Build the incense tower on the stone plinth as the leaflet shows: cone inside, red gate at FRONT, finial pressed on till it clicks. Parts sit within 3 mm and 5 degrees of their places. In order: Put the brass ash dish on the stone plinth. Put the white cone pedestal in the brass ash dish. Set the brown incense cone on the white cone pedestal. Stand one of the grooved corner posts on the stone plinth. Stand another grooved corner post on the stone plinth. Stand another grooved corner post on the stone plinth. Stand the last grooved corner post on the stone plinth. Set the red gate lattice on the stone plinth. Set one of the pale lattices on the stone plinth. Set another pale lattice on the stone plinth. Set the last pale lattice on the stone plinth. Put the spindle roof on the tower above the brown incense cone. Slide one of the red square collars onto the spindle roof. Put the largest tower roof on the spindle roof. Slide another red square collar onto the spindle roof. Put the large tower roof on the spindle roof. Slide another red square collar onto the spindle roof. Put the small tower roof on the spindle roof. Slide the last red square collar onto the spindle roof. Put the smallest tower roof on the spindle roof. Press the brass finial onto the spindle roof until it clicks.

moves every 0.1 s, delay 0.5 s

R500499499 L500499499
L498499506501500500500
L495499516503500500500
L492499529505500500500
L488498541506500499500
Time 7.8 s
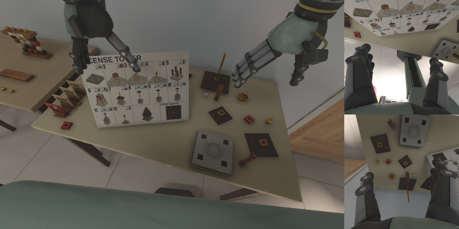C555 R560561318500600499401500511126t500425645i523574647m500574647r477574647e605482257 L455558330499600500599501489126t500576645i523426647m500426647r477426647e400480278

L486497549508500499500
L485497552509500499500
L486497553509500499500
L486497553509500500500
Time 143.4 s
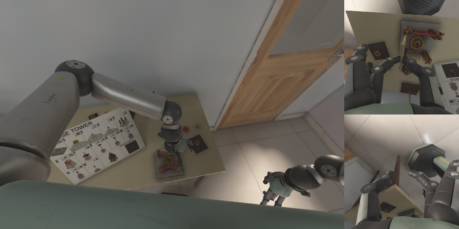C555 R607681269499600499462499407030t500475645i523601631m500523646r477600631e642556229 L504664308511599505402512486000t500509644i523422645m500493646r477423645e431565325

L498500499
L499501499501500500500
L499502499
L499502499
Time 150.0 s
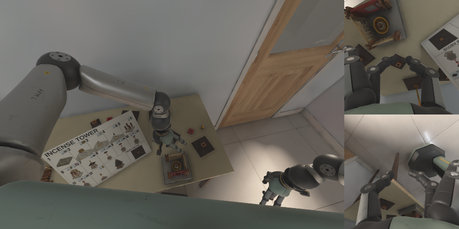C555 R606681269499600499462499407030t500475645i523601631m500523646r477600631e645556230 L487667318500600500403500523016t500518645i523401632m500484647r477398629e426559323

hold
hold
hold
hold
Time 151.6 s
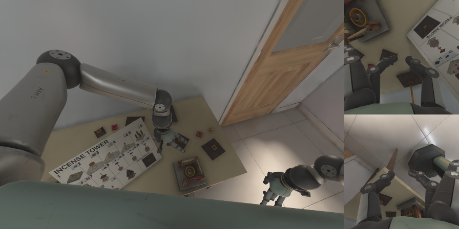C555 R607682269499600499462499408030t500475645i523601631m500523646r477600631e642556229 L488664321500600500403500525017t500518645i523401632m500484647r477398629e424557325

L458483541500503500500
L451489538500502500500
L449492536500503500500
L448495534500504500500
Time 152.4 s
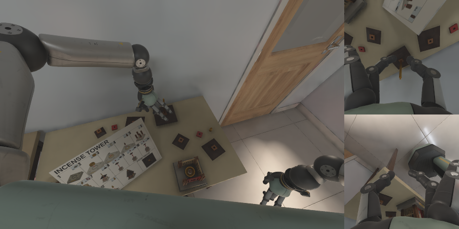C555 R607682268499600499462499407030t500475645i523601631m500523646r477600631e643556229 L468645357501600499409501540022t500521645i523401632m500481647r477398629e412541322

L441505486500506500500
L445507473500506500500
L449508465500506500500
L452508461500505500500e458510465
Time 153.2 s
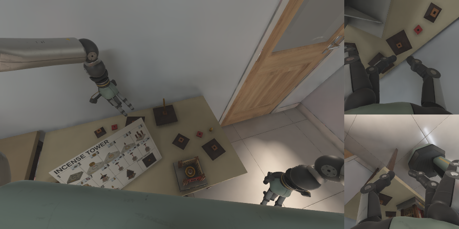C555 R607681268499600499462499407030t500475645i523601631m500523646r477600631e643556229 L420646363502600498417502556022t500521645i523401632m500481647r477398629e389538309

L455512458499508500500
L457513457500508500500
L458514456500509500500
L459514456499510500500
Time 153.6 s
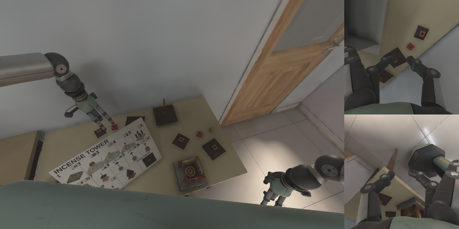C555 R607681269499600499462499407030t500475645i523601631m500523646r477600631e643556229 L400649347502600498422503563022t500521645i523401632m500481647r477398629e370541292

L460515455499510500500
L461516454499511500500
L463517454500512500500
L464518453500513500500
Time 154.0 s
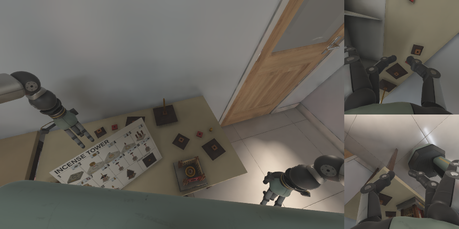C555 R607681269499600499462499407030t500475645i523601631m500523646r477600631e643556229 L380655328503600497430504571022t500521645i523401632m500481647r477398629e359547273

L464518453499513500500
L463518452499513500500
L465518455499513500500
L467521456499512500500
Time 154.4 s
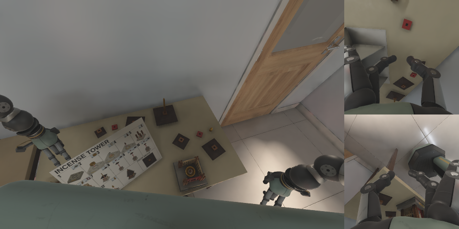C555 R607681269499600499462499407030t500475645i523601631m500523646r477600631e643556230 L363662309502600495443506582022t500521645i523401632m500481647r477398629e353551254

L473522464500510500500e499491499
L484522478500506500500e498492514
L495521492e499498520
L501513499
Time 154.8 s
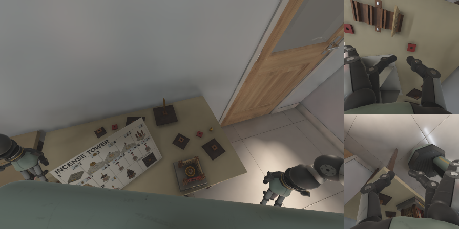C555 R607681269499600499462499407030t500475645i523601631m500523646r477600631e643556230 L347671289502600493460507591022t500521645i523401632m500481647r477398629e352553239

hold
hold
hold
L500499499
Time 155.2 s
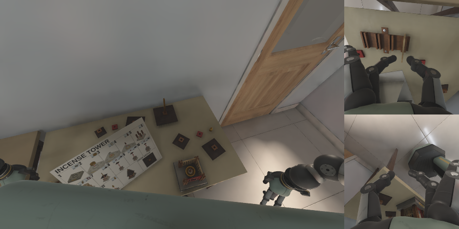C555 R607681269499600499462499407030t500475645i523601631m500523646r477600631e643556231 L337680277502600492471509595022t500521645i523401632m500481647r477398629e352550238

hold
L500504501t500496500i500496497m500503500
L501511501t500494500m500505500
L501515499
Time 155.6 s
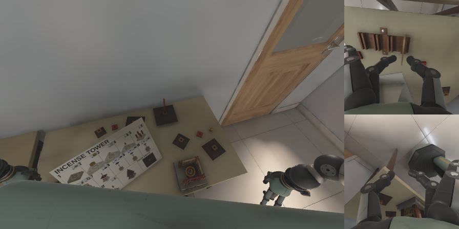C555 R607681269499600499462499407030t500475645i523601631m500523646r477600631e643556230 L337682276501600492471509595022t500521645i523401632m500481647r477398629e352550241

L500514498t500494500m500505500
L501510498t500494500m500505500
L501504499t500495500m500505500
Lt500495500m500505500
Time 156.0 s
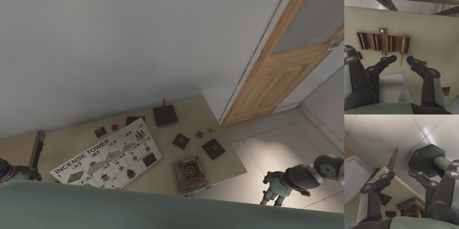C555 R607681269499600499462499407030t500475645i523601631m500523646r477600631e643556230 L337684277501600492471508595020t500519645i523400631m500482647r477398629e352551242

Lt500494500m500505500
Lm500505500
Lt500496498i500501501m500507497r500500501
Lt500489494i500504503m500519490r500502502
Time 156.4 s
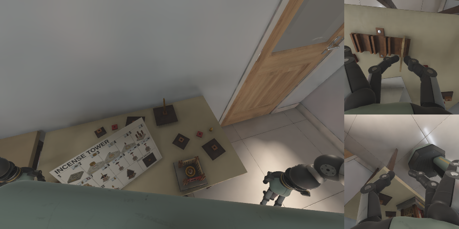C555 R607681269499600499462499407030t500475645i523601631m500523646r477600631e643556230 L337689277502600492471509595008t500513645i523397629m500488647r477398629e353553248

Lt500482489i500506505m500529482r500506505
Lt500480488i500506505m500530481r500506505
Lt500480489i500506505m500530482r500506505
Li500506505r500506505
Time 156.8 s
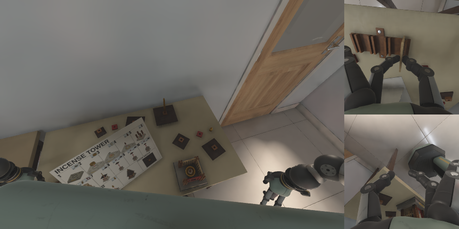C555 R607681269499600499462499407030t500475645i523601631m500523646r477600631e643556230 L337689277501600492471508595001t500509646i523397629m500490648r477398629e353553248

Lt500481490i500507505r500507505
Li500507505r500507505
L501499500i500504503r500507504
Li500504503r500507504
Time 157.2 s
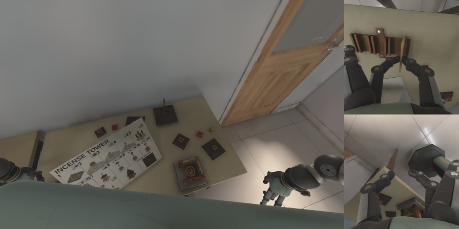C555 R607681269499600499462499407030t500475645i523601631m500523646r477600631e643556230 L337690277501600492471508595000t500508644i523403634m500492646r477402633e353553248

L501499499i500502501r500507504
Li500501500r500507504
hold
L501498499
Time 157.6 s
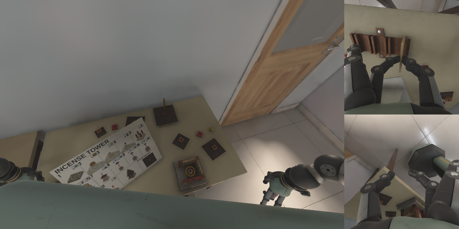C555 R607681269499600499462499407030t500475645i523601631m500523646r477600631e643556230 L337690277501600492471508595000t500508644i523410639m500492646r477410639e353553248

L501493499e499495497
L501487500e498492493
L500484500e498492491
L500482499
